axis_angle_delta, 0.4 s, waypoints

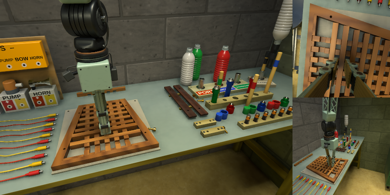R 645 -340 48, 0 0 -100, 100 0 0, 20. Base. Camera 152 -356 429, 84 -23 -50, -27 -96 -2

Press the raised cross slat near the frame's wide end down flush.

position: -0.4 0.0 1.0; rotation: -0.79 -0.31 0.53 0.2
base: 0.0 0.0 0.0
